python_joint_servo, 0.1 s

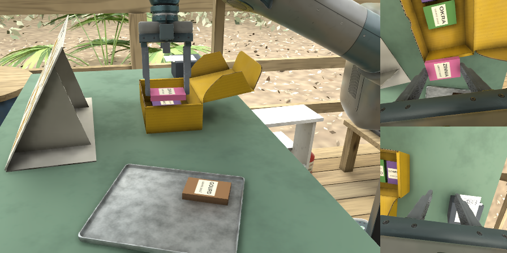R joints 103 29 -84 75 98 -105 30, 695 -205 141, 0 0 -100, 31 -95 0, 60. L joints 119 24 -112 90 113 -96 -15, 614 173 121, -7 24 -97, -96 -27 0, 86. Torso joints 503. Base. Camera 440 1044 434, 12 -90 -42, -99 -14 1
right.servo_j([1.806, 0.514, -1.469, 1.316, 1.713, -1.829, 0.521])
right.gripper.move(0.060)
left.servo_j([2.082, 0.412, -1.950, 1.567, 1.970, -1.675, -0.263])
left.gripper.move(0.086)
torso.move(0.503)
base.move(0.000, 0.000, 0.000)

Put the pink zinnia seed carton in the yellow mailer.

left.servo_j([2.066, 0.306, -1.935, 1.504, 2.006, -1.663, -0.177])
left.gripper.move(0.077)
